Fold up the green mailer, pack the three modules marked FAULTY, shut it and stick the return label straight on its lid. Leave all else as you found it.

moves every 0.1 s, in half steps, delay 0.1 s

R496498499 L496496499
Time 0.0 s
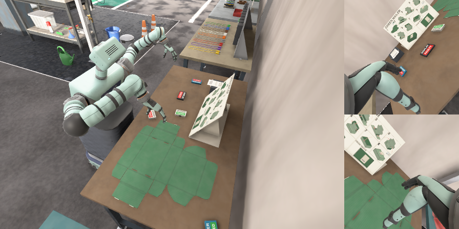C546 R491661405500600500590500456081t513490603i518589604m503590605e417630362 L507673576500600500410500544080t513510603i518411604m503411605e431672606

R496490499 L496490499e498488502
R494474501500500498500e491472506 L496476501500500498500e485460505
R492458500e483448513 L494460501e478436508
R492446500498500498500e482440517 L491448502498500498500e482426509
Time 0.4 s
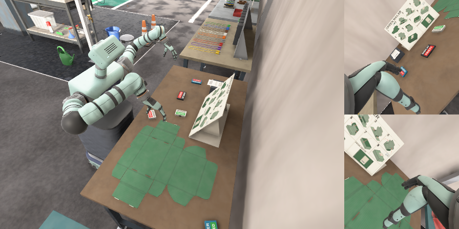C546 R491658405500600500590500456081t513490603i518589604m503590605e416627363 L507670576501600500410501544080t513510603i518411604m503411605e429668607

R494444501e487444516 L494444501e490430508
R498450500e489448514 L498450498e496436507
R500460498e489450512 L501458496e496444507
R500462498e491452513 L498460498e498448508
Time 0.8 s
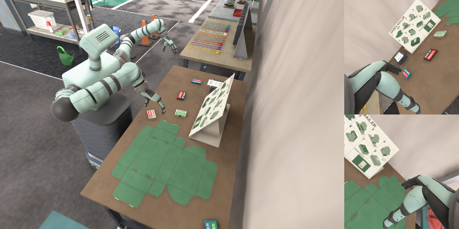C546 R490646405501600499590499456081t513490603i518589604m503590605e412613366 L506659576501600499410502544080t513510603i518411604m503411605e426652608

R498460498e491452513 L498458500e498446508
R498458498e491450513 L498456500e499444506
R498462498502500500500e493454513 L498458498500500500500e503448507
R500470498e494458511 L500466498502500500500e503454505
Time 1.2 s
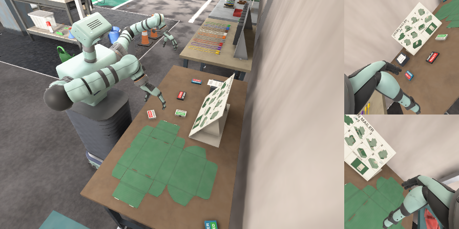C546 R490637405501600499590499456081t513490603i518589604m503590605e410602369 L507650576501600499410501544080t513510603i518411604m503411605e425640610

R501486496e498468508 L501480496e501466504
R501498496500500500500 L501494496
L498498498500500500500
hold
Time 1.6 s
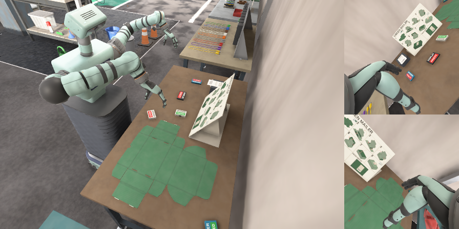C546 R491636405500600500590500456081t513490603i518589604m503590605e409595371 L507647576500600500410501544080t513510603i518411604m503411605e425633611

R498492500500500500500 L498492500500500500500
hold
B499498500
B498490499
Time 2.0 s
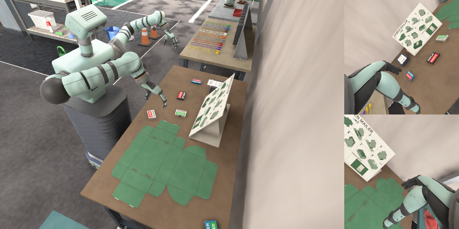C546 R491635405500600500590500456081t513490603i518589604m503590605e409596371 L507647576500600500410500544080t513510603i518411604m503411605e425633611

B496479498
B493468497
B490458496
L489490492 B488450495
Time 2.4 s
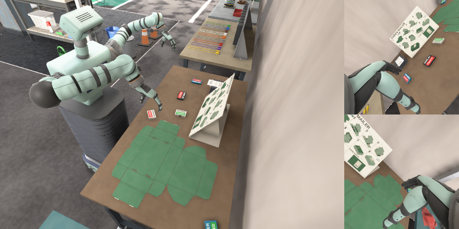C546 R484635396500600500590500456081t513490603i518589604m503590605e402596363 L502647567500600500410500544080t513510603i518411604m503411605e420633604

B487444495
B487440494
B486438494
B486439494
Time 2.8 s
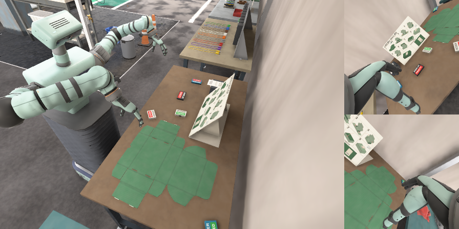C546 R466635373500600500589500454081t513490603i518589604m503590605e385596344 L486647544500600500411500546080t513510603i518411604m503411605e406633584

B487441495
B488447495
B489453495
B492462496
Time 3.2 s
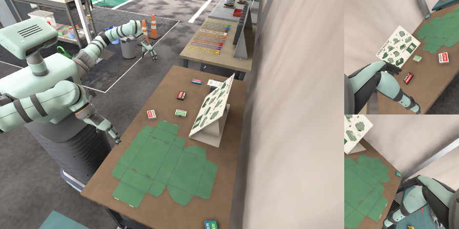C546 R447635351500600500588500453081t513490603i518589604m503590605e366595323 L470646521500600500412500547080t513510603i518411604m503411605e391633563

B494473498
B496484499
hold
hold
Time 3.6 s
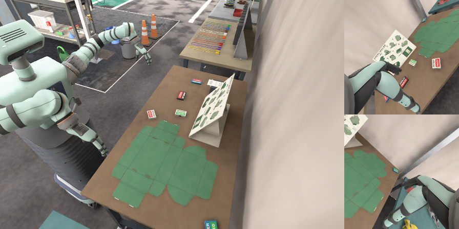C546 R439635342500600500588500452081t513490603i518589604m503590605e357596313 L464646512500600500412500548080t513510603i518411604m503411605e384633553

R501496506
hold
hold
hold
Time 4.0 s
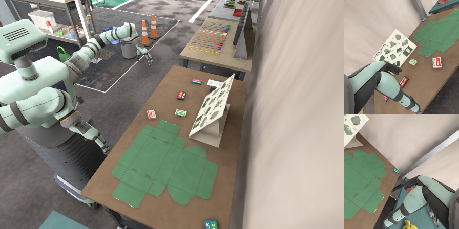C546 R441635344500600500588500452081t513490603i518589604m503590605e357596313 L465647514500600499412500548080t513510603i518411604m503411605e384633553

hold
hold
hold
hold
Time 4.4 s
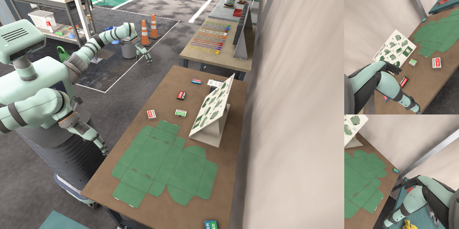C546 R440635343500600500588500452081t513490603i518589604m503590605e357596313 L464647513500600500412500548080t513510603i518411604m503411605e384633553

hold
Li499500500m500508500
Li497500500m500529494
Li496500500m501546476
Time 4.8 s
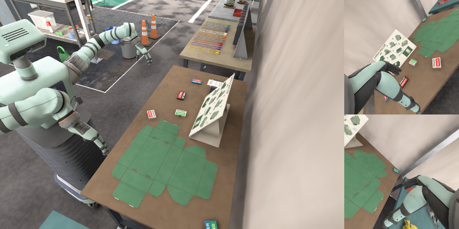C546 R440635343500600500588500452081t513490603i518589604m503590605e356595313 L464647513500600500412500548080t513510603i517411604m503415605e384633553

Li496500500m502542464
Lm503523467
hold
Lm500502493
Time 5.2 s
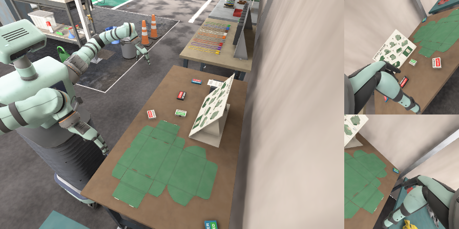C546 R440635343500600500588500452081t513490603i518589604m503590605e357595313 L464647513500600500412500548060t513510603i513412604m505462569e384633553

Lm500501495
hold
Ri499500500m500492500
Ri497500500m500471494
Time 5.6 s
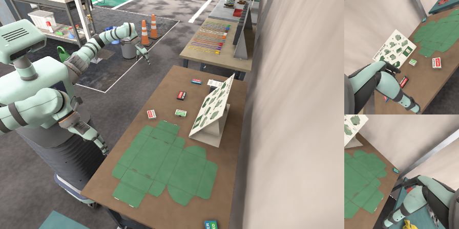C546 R440635343500600500588500452081t513490603i518589604m503589605e357595313 L464647513500600500412500548060t513511603i513412604m505464563e384633553

Ri496500500m501454476
Ri496500500m502458464
Rm503477467
hold
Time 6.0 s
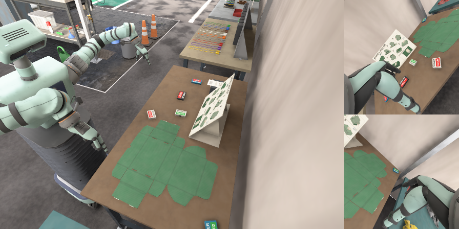C546 R440635343500600500588500452062t513490603i514589604m505540577e357595313 L464647513500600500412500548060t513511603i513412604m505464562e384633553

Rm500498493
Rm500499495
hold
R497500504504500501500
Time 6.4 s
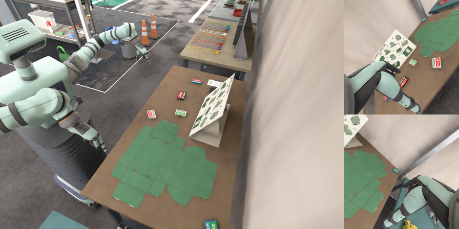C546 R440635343500600500588500452060t513489603i513588604m505537564e357595313 L464647513500600500412500548060t513511603i513412604m505464562e384633553

R498506512512500500500
R498512522522500500500e503512495
R497516534535502501500e503512495
R499520547544504503500e504516493
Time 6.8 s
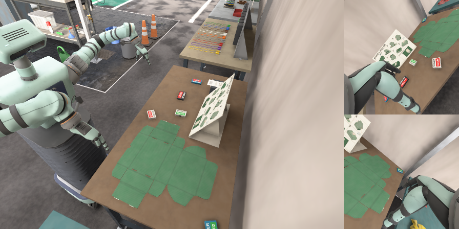C546 R440638348499599512588507452060t513489603i513588604m505536562e357597312 L464647513500600500412500548060t513511603i513412604m505464562e384633553

R499518557556508503500e506522491
R499512565568512506500e505530487
R500500569580516508500e501534484
R504484570590522510500e501536484
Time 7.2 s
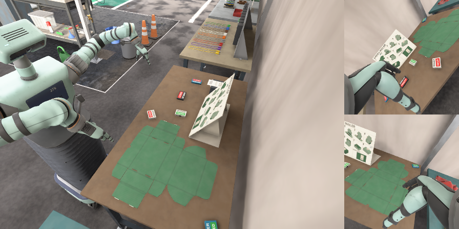C546 R441641363498583555583531455060t513489603i513588604m505536562e358601310 L464647513500600500412500548060t513511603i513412604m505464562e384633553

R509466565599530514500e502544482
R518448555608536520500e501544484
R529432536617544526500e501544484
R543420511624550531500e499550484
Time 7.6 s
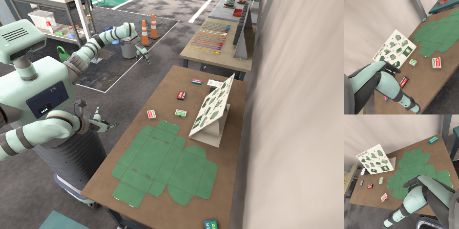C546 R445631377512522597568570476060t513489603i513588604m505536562e358610307 L464647513500600500412500548060t513511603i513412604m505464562e384633553

R555416480631554539500e505556487
R564422447637556548500e504558489
R569444418642556555500e506562491
R568474395645556560500
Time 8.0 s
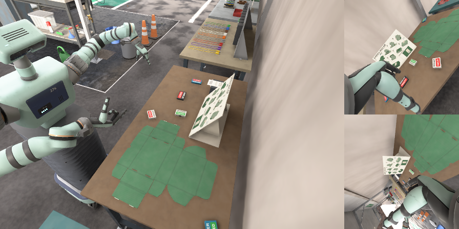C546 R460611370555446563542584535060t513489603i513588604m505536562e358620304 L464647513500600500412500548060t513511603i513412604m505464562e384633553

R560512382644554564500
R549552379642552565500
R533588388636550566500e504564501
R513614405629548567500e502564502
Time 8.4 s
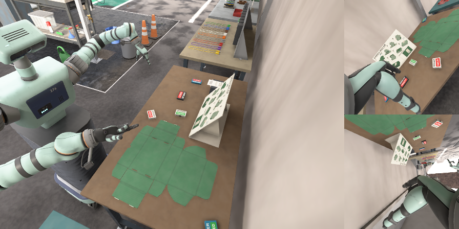C546 R474618341589464473538530587060t513489603i513587604m505536562e359632303 L464647513500600500412500548060t513511603i513412604m505464562e384633553

R494630427620546565500e501558504
R477634451608544562500e499552506
R463630470596540560500e497548505
R456616487582536557500e495542505
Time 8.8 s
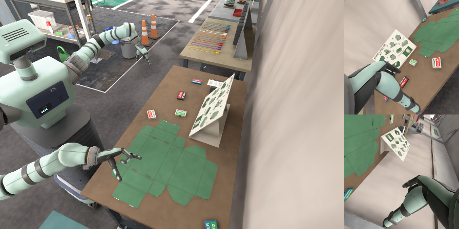C546 R472650326572545448565480573060t513489603i513588604m505536562e359645304 L464647513500600500412500548060t513511603i513412604m505464562e384633553

R451600498569530553500e497536505
R452582505556526544500e495530505
R457564510546520536500e497524505
R465544511535514529500e497518504
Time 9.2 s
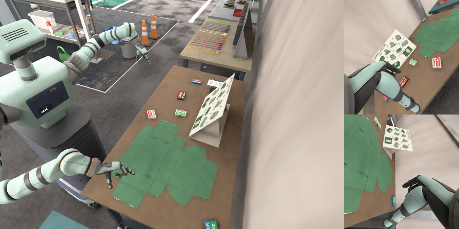C546 R461673327538588469587478545060t513489603i513588604m505536562e357653305 L464647513500600500412500548060t513511603i513412604m505464562e384633553

R474528509522510521500e500512502
R483514503512506513500e502508502
R492502500
hold
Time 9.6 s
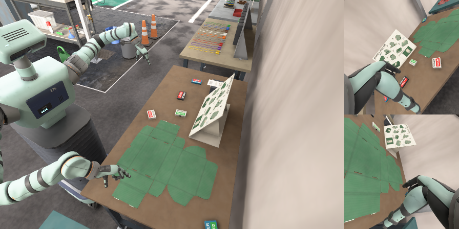C546 R456679329523595482592485536060t513489603i513588604m505536562e357656305 L464647513500600500412500548060t513511603i513412604m505464562e384633553

hold
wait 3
R496494497
hold
R496496499
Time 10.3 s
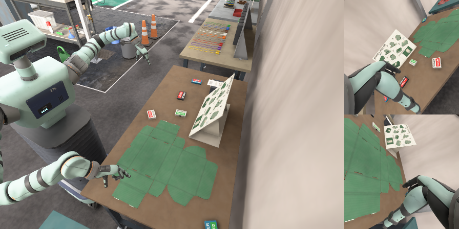C546 R456679329523595481592485536060t513489603i513588604m505536562e357656305 L464647513500600500412500548060t513511603i513412604m505464562e384633553

hold
hold
Le506510499
Le519532498
Le527548495
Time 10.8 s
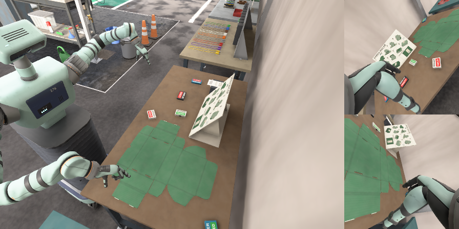C546 R455679329523595481592485536060t513489603i513588604m505536562e357656305 L464647513500600500412500548060t513511603i513412604m505464562e384634553

Le532548492
Re504502501 Le533548488
Le535544487
R496500497t500502501i500498501 L497496495t500498501i500502501e536542485
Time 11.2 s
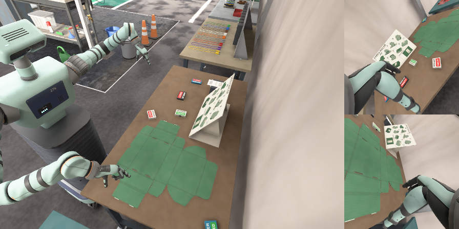C546 R456679329523595481592485536060t513489603i513588604m505536562e357656305 L464647513500600499412500548060t513511603i513412604m505464562e390645551

R505528485t500507501i500493499 L503496466500506498500t500493501i500507499e538522485
R512560472t500510498i500488493 L508496428498512498500t500490498i500512493e539496487
R517582465t500512494i500487489 L513496407496514497500t500488494i500513489
R518590459i500489488 L514496399496516497500i500511488
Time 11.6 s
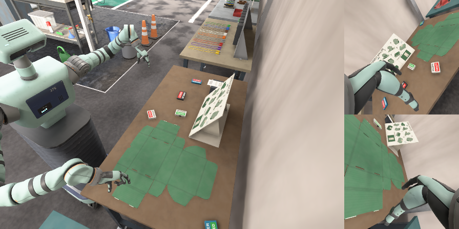C546 R458688325523596481592485536048t512496603i513576601m505536562e356659306 L466647503501600499415501553047t512504603i513424601m505464562e398650548

R515594466i500492492 L513496396496518497500i500508492
R511594476t497498492i500497496 L513498396496518497500t497502492i500503496e551472478
R505580487i500498499 L516502399496516497500i500502499e554470474
R499564496t499499488 L522508402495516497500t499501488
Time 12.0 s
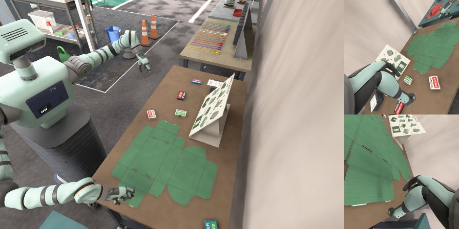C546 R461709318523596482592485536031t514508601i513567591m505536562e357668311 L470647480502600497423504563031t514492601i513433591m505464562e409643544

R498538498t499502493 L531528415495518497500t499498493
R498508500t499503495 L545544429495518497500t499497495
Rt500504497 L553562449495518495500t500496497
Rt500503499e502500502 L556572466495516495500t500497499e538526475
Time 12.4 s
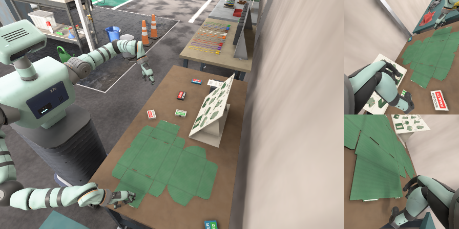C546 R462716318523595481592485536029t513509591i513566591m505536562e358672313 L479655463503600495431506573029t513491591i513434591m505464562e418635539

Ri500496499 L558576473495516497500i500504499e543558468
Rt500501500i500499500 L561576471495516495500t500499500i500501500
Rt500502499 L561578469495516495500t500498499
L559578469495518495500
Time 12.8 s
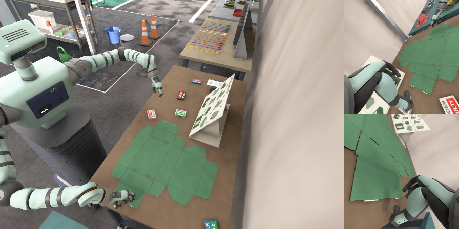C546 R462716318523595481592485536026t513512591i513564591m505536562e358673313 L492672456504600491441510580026t513488591i513436591m505464562e427644532

Rt500501500i500501500 L557578471497518495500t500499500i500499500
L557578471497516495500
L559578471497516495500
L556580473497516495500
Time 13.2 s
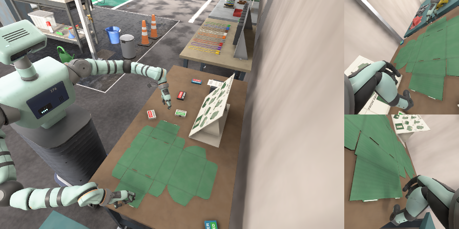C546 R462716318523595481592485536025t513513591i513565591m505536562e357673313 L506690450505599488453513587025t513487591i513435591m505464562e435660519

L547586477497516495500
L538588483499514496500
L520580490499508496500
L505568497
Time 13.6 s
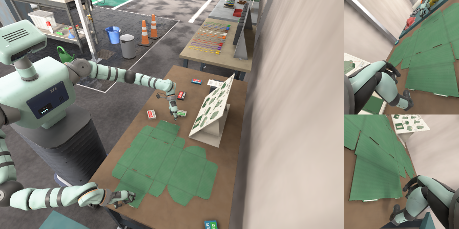C546 R462716318523595481592485536025t513513591i513565591m505536562e357673313 L516708445505599485463516592025t513487591i513435591m505464562e440670503

L498540502
L496512501
hold
R498498500
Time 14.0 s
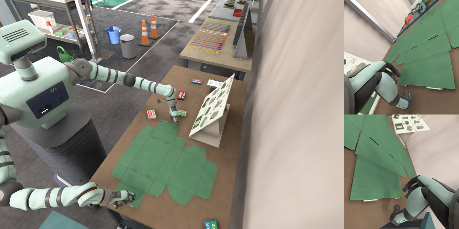C546 R461716318523595481592485536025t513513591i513565591m505536562e357673313 L516716445506599485464516592025t513487591i513435591m505464562e439674500

hold
hold
L496494499
L496492501
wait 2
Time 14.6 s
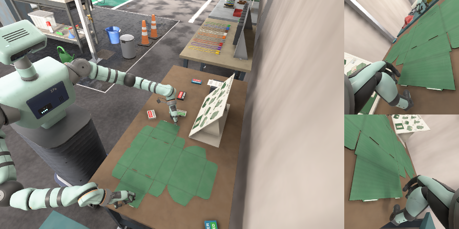C546 R462716318523595481592485536025t513513591i513565591m505536562e357673313 L516716445506599485464516592025t513487591i513435591m505464562e439674500

R499510504 L494510491
R502524509 L491522484
R504520511 L491518484
R504510513 L493510486
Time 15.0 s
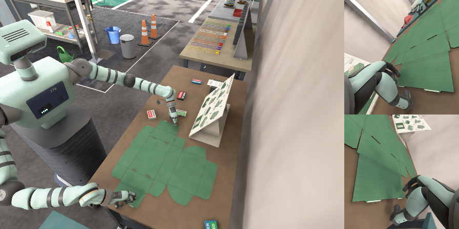C546 R462719319523595481592485536025t513513591i513565591m505536562e358674314 L515718443506599485463516592025t513487591i513435591m505464562e439676499

R503502515 L493502486
R501498515500500498500 L491496486498500500500
R500494508504500491500t501500500 L493490493489500496500
R499488504508500481500t502500500 L495486497479500492500
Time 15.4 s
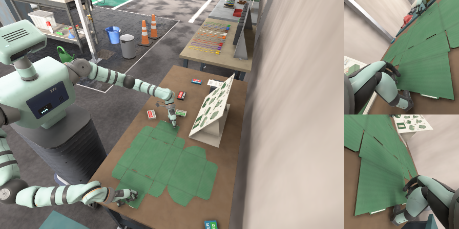C546 R463721321524595481592484536025t512513591i513565591m505536562e359675316 L514720440506599485463517592025t512487591i513435591m505464562e439677498

R494488501508500481500 L490486498479500492500t502499499
R488488500505500487500t504501499 L486488497483500493500t503499499
R482490498504500489500 L478488496485500493500t504499499
R476490497504500489500t504502499 L471490494487500495500
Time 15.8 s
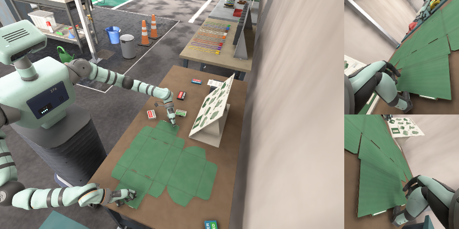C546 R463719321534593485589473536026t511512591i513565591m505536562e354678315 L513718440512595471465531588026t511488591i513435591m505464562e435681501

R468490496506500489500 L461490490487498495500t505498499
R463492493506498489500t504502499 L453490489487498495500t505498499
R459492492504498489500 L448492485487498495500t506498499
R455490491504498489500t506503498 L444492485487498495500t506498499
